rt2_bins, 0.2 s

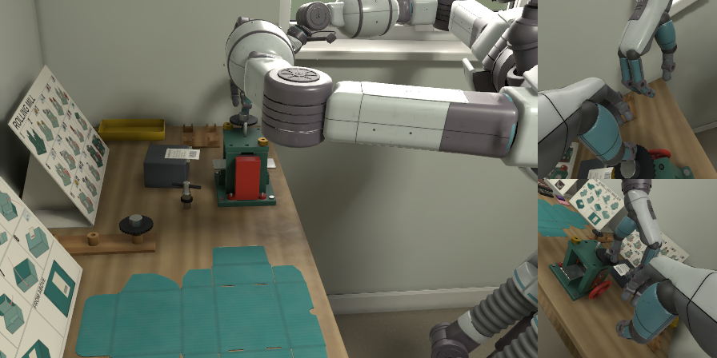R 649 -424 197, 11 9 -99, 76 63 14, 37, tips 21 29 153, 33 87 154, 9 86 154. L 712 -310 201, 2 -4 -100, -43 90 -5, 40, tips 18 -29 152, 34 -90 154, 9 -90 154. Base. Camera 503 1159 758, 8 -88 -47, -99 -11 5

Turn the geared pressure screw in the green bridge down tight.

0 128 128 128 128 128 128 175 128 128 128 128 128 128 128 128 128 115 146 128 128 128 128 166 130 128 128 128 128 128 128 128 128 128 128 128
